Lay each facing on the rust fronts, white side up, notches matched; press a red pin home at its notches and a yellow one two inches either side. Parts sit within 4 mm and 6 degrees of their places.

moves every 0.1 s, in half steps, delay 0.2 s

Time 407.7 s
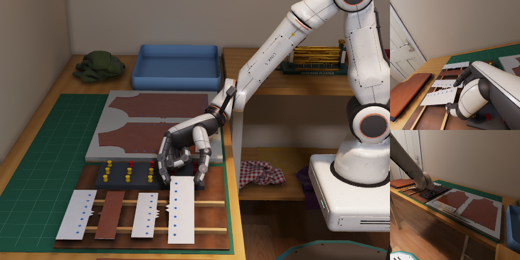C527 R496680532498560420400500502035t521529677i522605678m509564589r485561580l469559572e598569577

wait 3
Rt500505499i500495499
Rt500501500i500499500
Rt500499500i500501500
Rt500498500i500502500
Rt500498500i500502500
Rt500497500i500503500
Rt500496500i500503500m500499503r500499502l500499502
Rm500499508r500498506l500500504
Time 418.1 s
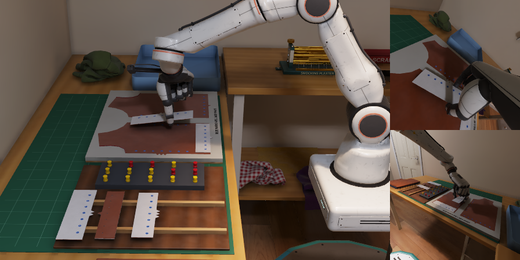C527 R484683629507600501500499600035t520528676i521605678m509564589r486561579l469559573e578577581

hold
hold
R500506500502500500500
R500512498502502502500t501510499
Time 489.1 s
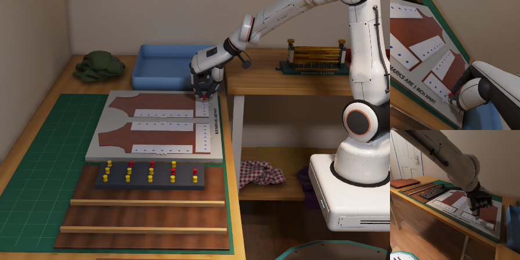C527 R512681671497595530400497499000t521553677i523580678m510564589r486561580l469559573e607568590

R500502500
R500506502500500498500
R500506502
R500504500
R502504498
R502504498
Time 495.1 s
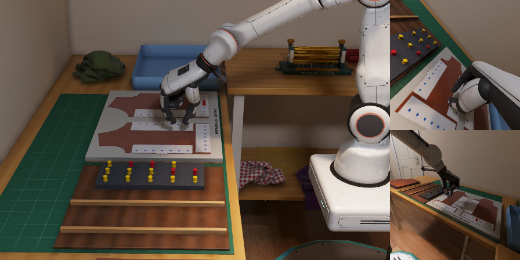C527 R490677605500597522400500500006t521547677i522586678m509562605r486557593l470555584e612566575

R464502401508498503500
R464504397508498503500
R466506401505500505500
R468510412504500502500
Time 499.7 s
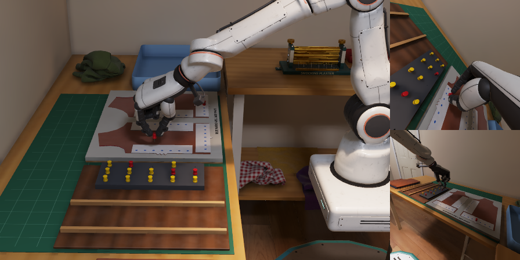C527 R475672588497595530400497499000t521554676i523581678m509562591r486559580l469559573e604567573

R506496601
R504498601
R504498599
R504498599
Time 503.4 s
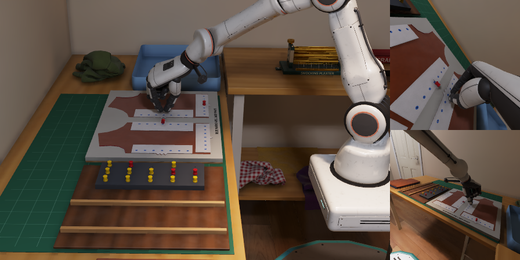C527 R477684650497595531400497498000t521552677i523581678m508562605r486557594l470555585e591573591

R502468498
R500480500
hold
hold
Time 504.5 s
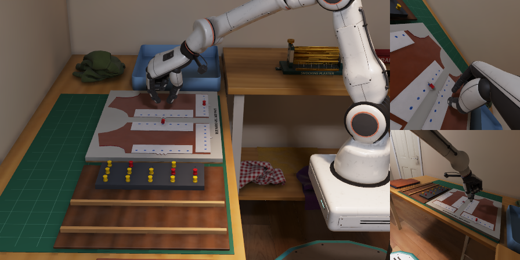C527 R477678650497595531400497499006t521547677i522585678m509562606r486557594l470555585e594572590

Ri500502500
Rt500491502i499513502
Rt500470504i498535504
Rt501455502i498552500
Rt501453498i500544496
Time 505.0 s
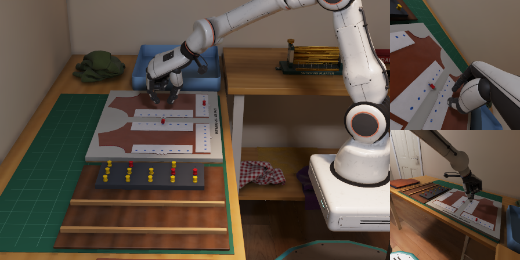C527 R477678650497595531400497499024t521536679i521600681m509562606r486557594l470555585e594572590

Rt500465494i501528494
hold
hold
hold
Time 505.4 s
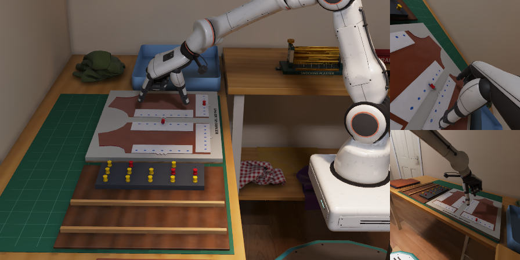C527 R477678650497595531400497499097t521486676i521647677m509562606r486557594l470555585e594572590

Rt500499500
hold
hold
R502496498t500507502i500492502
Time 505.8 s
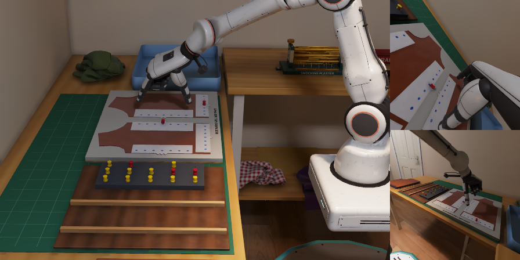C527 R477678650497595531400497499100t521484675i521648676m509562606r486557594l470555585e594572590

R502496498498500500500t500512502i500486502
R502496498t500513501i500484501
R502496496498500500500t500511500i500488500
R503496494498502500500t500509500i500490500
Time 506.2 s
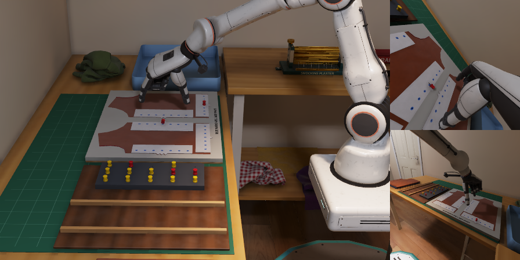C527 R477677650497595530400498499081t521496677i521634678m509562606r486557594l470555585e594572590

R501496494496502500500t500511500i500488500
R501496494t500511500i500489500
R503496494496500500500t500510499i500489499
R503496492496500500500t500509500i500488490
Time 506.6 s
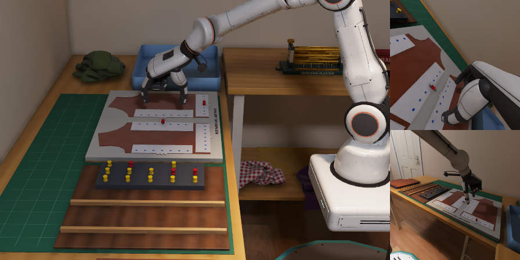C527 R477677648498596528400498500061t521508677i521619678m509562606r486557594l470555585e594571589

R503496492496500502500t500509499i501488484
R503496492496502502500t500510494i502489481
R503496492494502499500t500511486i502490488
R501498490494500499500t501509483i502490494
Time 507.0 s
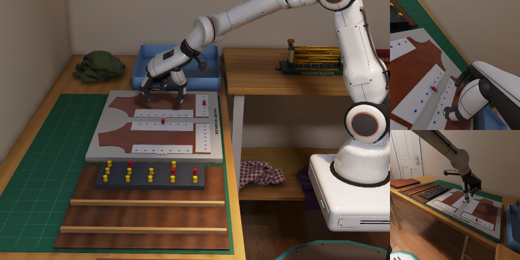C527 R478676647498597525400497500040t522521675i523603662m509562606r486557594l470555585e594571589

R503498490494500499500t500503491i501491499
R503498490494502499500t501506491
R503496488494502499500t502510494i501495500
R503498488494500499500t502511495
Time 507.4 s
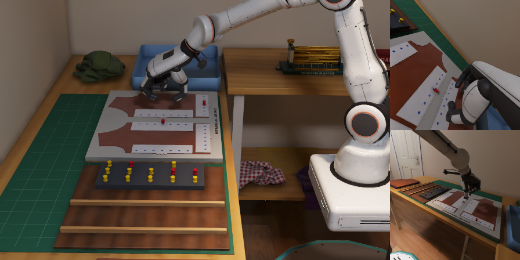C527 R478676644499598521400498501026t522530660i524592657m509562605r486557594l470555585e594571589

R503498488492500499500t501508499
R501500488492502499500i500499500
R501502488492502499500t500502500
R503506488492502499500t500502499
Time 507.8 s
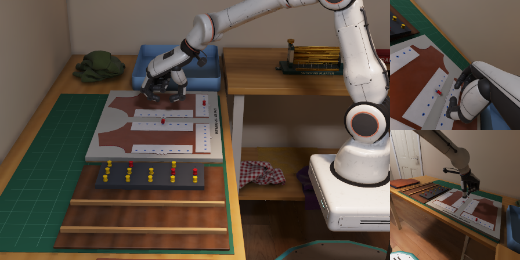C527 R478676641499599516400499502013t524541655i525589657m509562605r486557594l470555585e594571589

R503508488492502501500t501500499i500498499
R503508490492502501500t501504498i501494498m500500497r500501498l501500498
R503508492492502499500t501501500i500499500m501500500r500501500l501500500
R503508494494500499500t500505499i500496499m500500498r500501498l500500498
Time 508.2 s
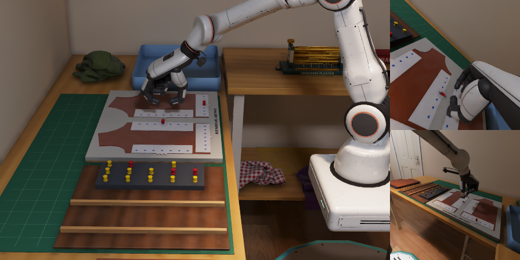C527 R479678639500600510400499504010t525543654i525587656m509562605r486557593l470555584e594572590

R503508494494500499500t499500501i499503501m500500502r500500501l500500501
R503508494494502501500
R500508496494502501500
R502508496494500499500r500500501
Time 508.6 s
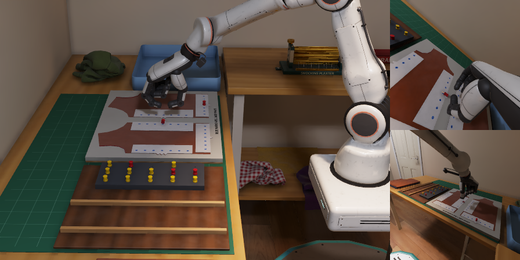C527 R479681637500600505400500505008t524545654i525588656m509562605r486557593l470555584e593572591

R502506498496500500500
R502506498496502500500
R502508496496502500500
R500508498
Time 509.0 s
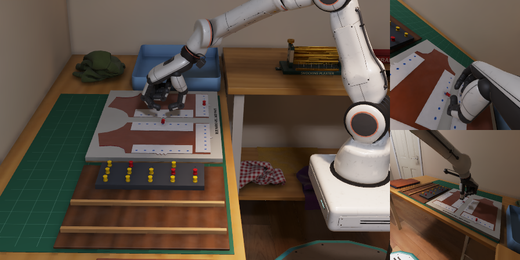C527 R479683637501600501400501505009t524545655i525589657m509562605r486557594l470555585e592573592

R502508498
R502508498
R502508498
R500506500
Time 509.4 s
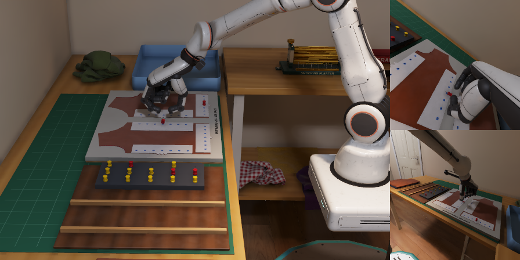C527 R479685636501600500400501506009t524545655i525589657m509562605r486557594l470555585e591573592

R502504500
R502504498
hold
hold
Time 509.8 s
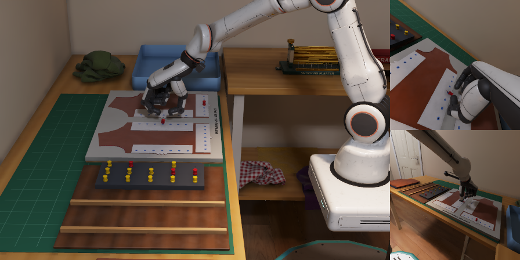C527 R479686636501600500400501506009t524545655i525589657m509562605r486557594l470555585e590574593

R502500500
hold
hold
hold
R498502500500498500500
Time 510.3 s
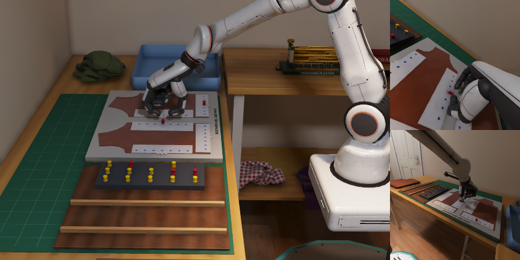C527 R479687636501600500400501506009t524545655i525589657m509562605r486557594l470555585e590574593

R496506500
R496508502
R496506502498498502500
R496506500
R498508500
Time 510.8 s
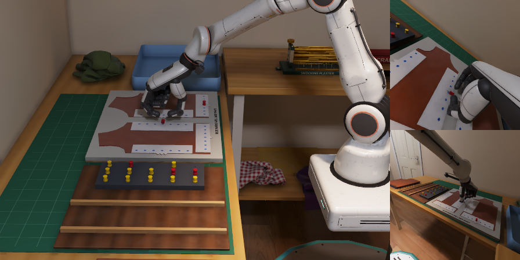C527 R478688636501600500400501504009t524545655i525589657m509562605r486557594l470555585e588575594

R500510500
R502510500
R502510500
R502508500
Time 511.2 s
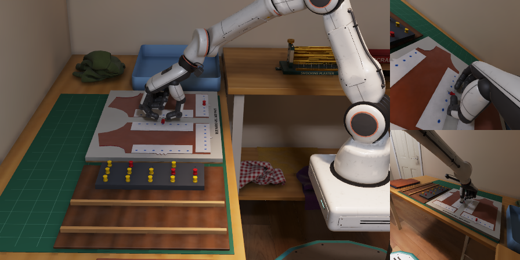C527 R477691636501600499400501504009t524545655i525589657m509562605r486557594l470555585e587575595

R502506498
R502506498
R500508500
R500508500
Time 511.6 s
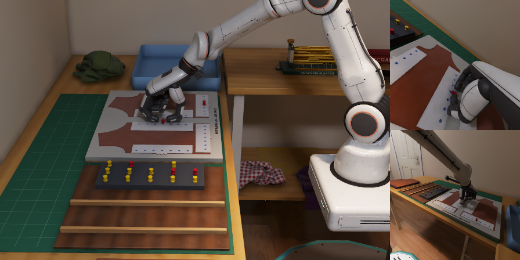C527 R477693636500600499400500504009t524545655i525589657m509562605r486557594l470555585e586576595

R502498498
hold
R502498500
hold
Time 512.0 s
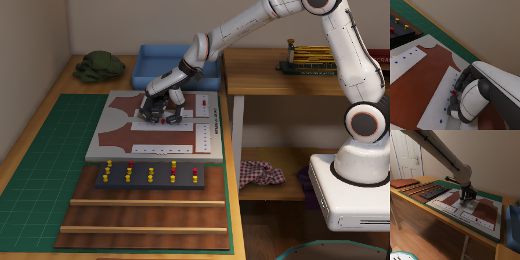C527 R477693636500600499400500504009t524545654i525588656m509562605r486557594l470555585e586576595

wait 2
Rt500504500i500497501
Rt500505500i500496500
Rt500505500i500495500
Rt500503500i500495500
R502500498t500502500i500495500
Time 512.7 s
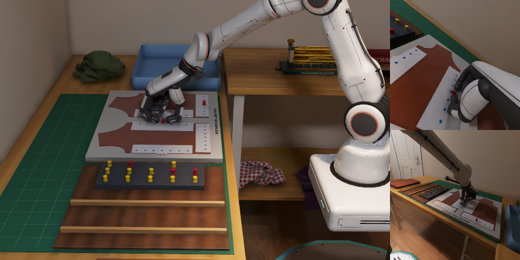C527 R477693636500600499400500504004t524549654i525586657m509562605r486557594l470555585e586576595

Rt500502500i500495500
Rt500503500i500495500
Rt500499500i500500501
Rt500501499i500499499m500500499r500500499l500500499
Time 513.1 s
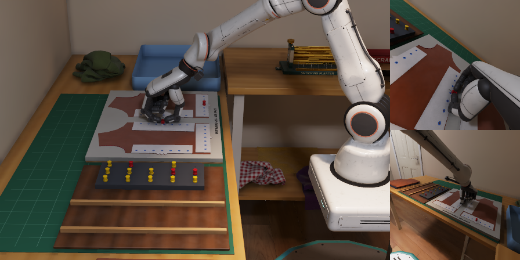C527 R477693636500600499400500504000t524551655i526580656m509562605r486557594l470555585e586576595

Rt501503498i501498498m500500495r500500496l501500496
hold
Rt501504499i501497499m500500495r500500496l501501496
Ri500497499m500500496r500500496l501501496
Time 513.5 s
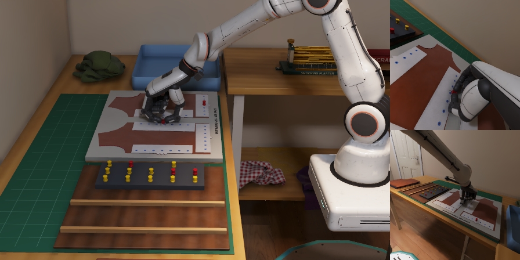C527 R477693636500600499400500504000t524551654i526579656m509562602r486557591l470555582e586576595

Rm500500496r500500496
Rm500500496r500501496l500501497
Rm500500496r500501496l500501497
hold
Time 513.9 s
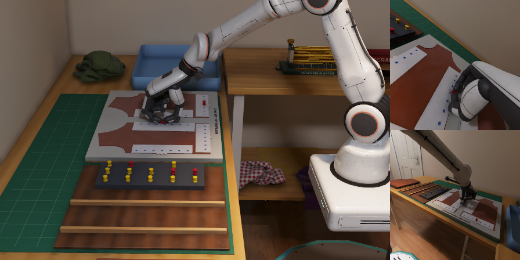C527 R477693636500600499400500504000t524552654i526579656m509562597r486557586l470556578e586576595

Rm500501497r499501497l500501498
R500496500
R500492502m500501498r499502498
R502486500
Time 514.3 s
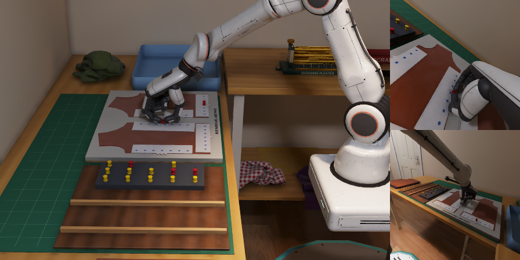C527 R477693636500600499400500504000t524552654i526579656m509562593r486558582l469558575e586576595

R502480500
R502478500
R502476500
R502474498
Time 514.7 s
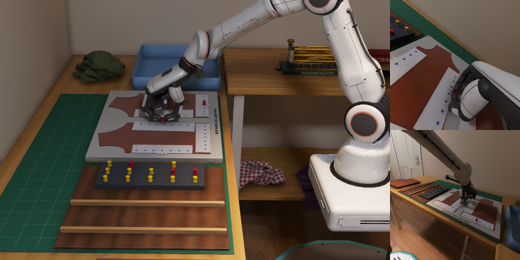C527 R477690636500600499400500504000t525552654i526579656m509563591r485560581l469558574e588575595

R502472498
R502470500
R500472500
hold
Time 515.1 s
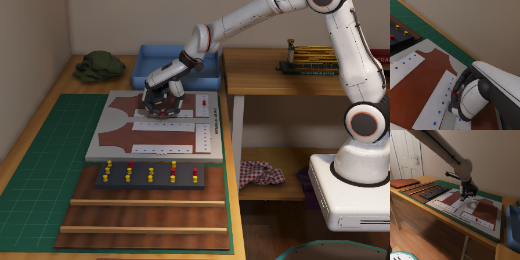C527 R477685636500600499400500504000t525552654i526579656m509563591r485560581l469558574e590574593

R502496498
hold
hold
R506490499
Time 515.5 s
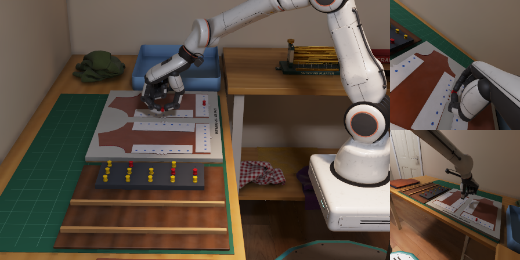C527 R477682636500600499400500504000t525552654i526579656m509563591r485560581l469558574e590574593

R511484495502502500500
R515484492506508499500
R515488490508514499500
R520488488510518499500
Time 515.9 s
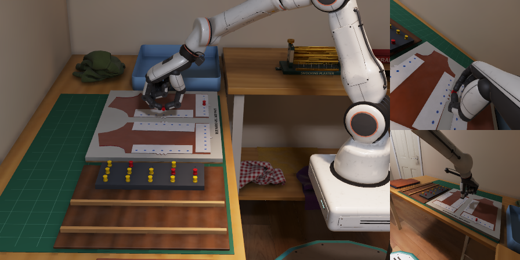C527 R479680636500600500400500505000t525552654i526579656m509563591r485560581l469558574e593572591

R524488487512520497500
R526490483514522498500
R526492483515522496500
R524492485513522495500
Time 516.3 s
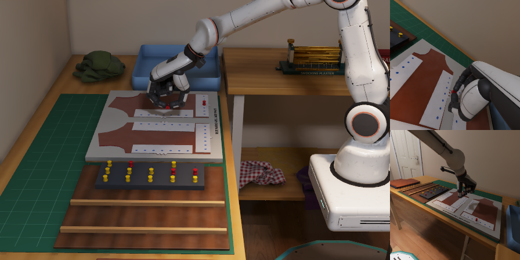C527 R483678634502600508402500520000t525552654i526579656m509563591r485560581l469558574e600569585

R524494485513522495500
R524496485513522495500
R526496485513522494500
R526496485513522492500
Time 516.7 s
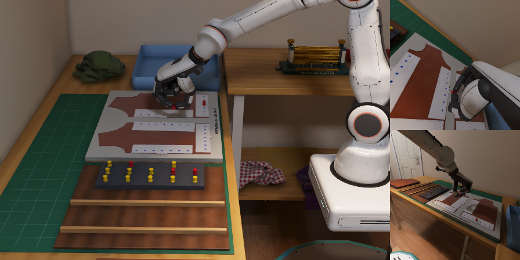C527 R489677631506598516407500536000t525552654i526579656m509563591r485560581l469558574e604567580

R526496485513524492500
R526496485513524492500
R526498485513524492500
R526500487513524490500
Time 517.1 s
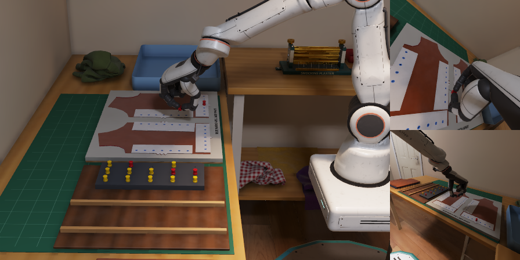C527 R494676628514596524414500552000t525552654i526579656m509563591r485560581l469558574e606567577

R526500487511524489500
R526500485509524489500
R526500485509524489500
R526502487510524487500
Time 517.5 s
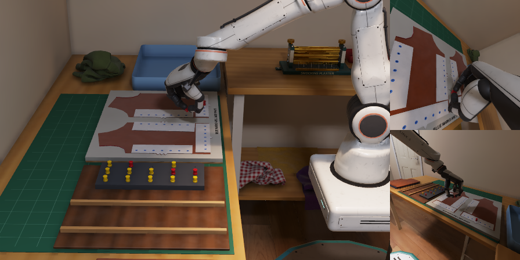C527 R500676625524593528425499566000t525552654i526579656m509563591r485560581l469558574e603567576

R526502487510524485500
R526502487510524487500
R526502487508524487500
R526504487506524485500
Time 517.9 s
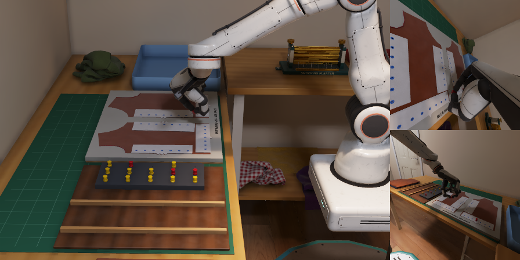C527 R506676622537588530438499579000t525552654i526579656m509563591r485560581l469558574e597569575

R526504489506524485500
R526504489506526485500
R526506489506524485500
R526506489506524485500
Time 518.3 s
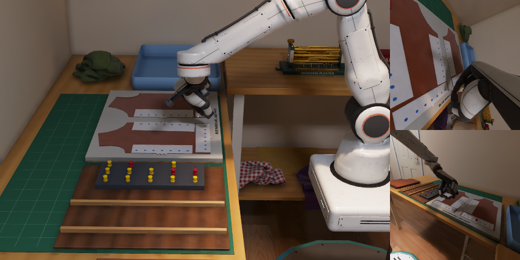C527 R512676620549583526453500588000t525552654i526579656m509563591r485560581l469558574e590571574

R526506489506524485500
R526508489504524484500
R525510491502524486500
R525510491502524486500
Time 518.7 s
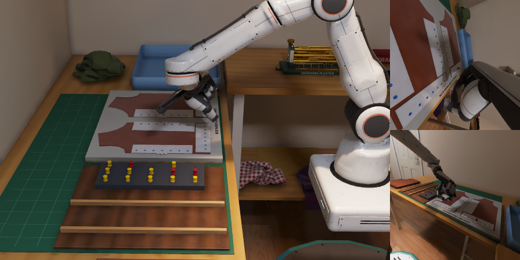C527 R518677617561576520470499595000t525552654i526579656m509563591r485560581l469558574e582575573

R525510491502524484500
R525512493502524484500
R525514493500524486500
R529524491499518488500
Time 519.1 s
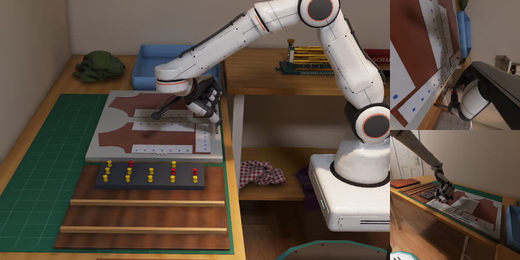C527 R524679614571569509488499599000t525552654i526579656m509563591r485560581l469558574e574580574

R531536490501510492500
R528540489500506496500
R513536494
R504524500
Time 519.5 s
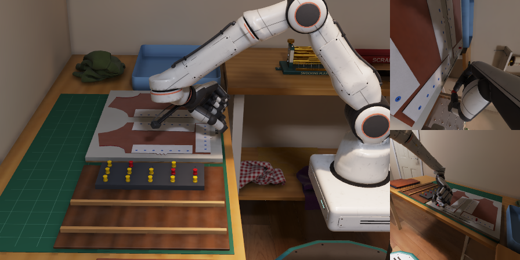C527 R530685612577564501500499600000t525552654i526579656m509563591r485560581l469558574e570583575

R502510500
hold
hold
R500500502
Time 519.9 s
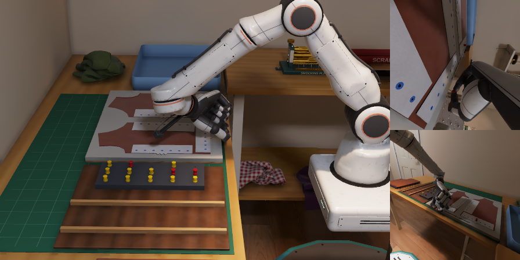C527 R531689611577564500500499600000t525552654i526579656m509563591r485560581l469558574e568584575

R496500503
R489500505
R488500503
R488500501t500503498
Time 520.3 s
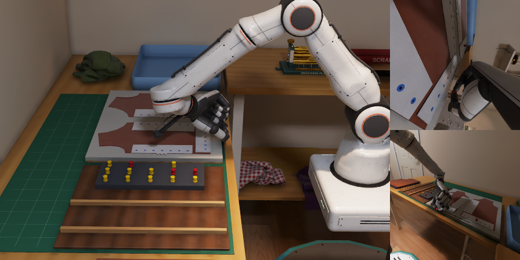C527 R529690612577564500500500600000t525552654i526579656m509563591r485560581l469558574e567585575

R490498501
R490498501
R490498501t500503499
R492498499
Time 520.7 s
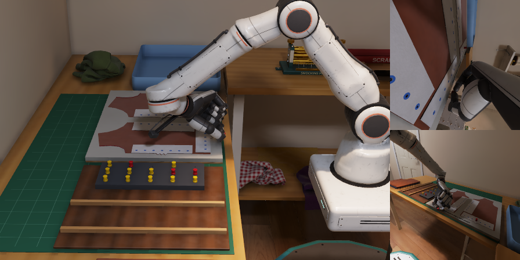C527 R527690612577564500500500600000t524553654i526579656m509563591r485560581l469558574e565586575

hold
hold
hold
hold
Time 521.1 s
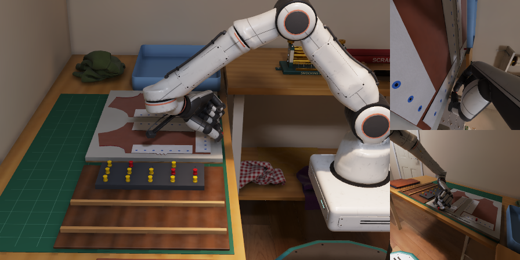C527 R525690612577564500500500600000t524553654i526579656m509563591r485560581l469558574e565587575

R506490501t500504498i501496498
R510478501t500506498i501494498r500501499l500501499
R506458501500498500500m500501499
R496444500498498498500t501506497i501493497m500501498r500501498l500501499
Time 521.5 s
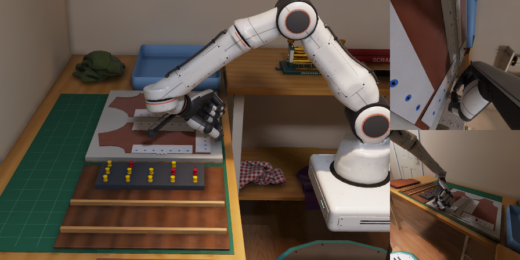C527 R526688612577564500500500600000t524553654i526579656m509563591r485560581l469559574e566585575

R468442498499500494500t501507497
R444456499501502490500r500501499l501500499
R442500499501502490500
R456540499499500492500
